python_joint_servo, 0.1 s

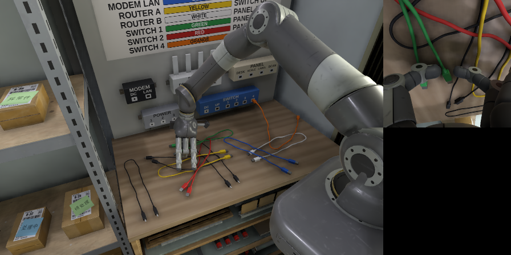R joints 16 64 25 82 -33 45 -152, 684 51 9, 0 16 -99, -89 45 8, 21, tips 0 -23 158, 30 124 158, 0 21 160, -30 121 160. Torso joints 884. Base. Camera 2 438 711, 68 -44 -59, -56 -82 -4
arm.servo_j([0.279, 1.124, 0.436, 1.431, -0.580, 0.789, -2.653])
arm.gripper.move(0.021)
arm.move_thumb(0.000, -0.023, 0.158)
arm.move_index(0.030, 0.124, 0.158)
arm.move_middle(0.000, 0.021, 0.160)
arm.move_ring(-0.030, 0.121, 0.160)
torso.move(0.884)
base.move(0.000, 0.000, 0.000)

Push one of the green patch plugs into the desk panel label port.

arm.servo_j([0.280, 1.123, 0.435, 1.433, -0.580, 0.785, -2.651])
arm.gripper.move(0.024)
arm.move_thumb(0.000, -0.025, 0.158)
arm.move_index(0.030, 0.125, 0.157)
arm.move_ring(-0.030, 0.125, 0.157)
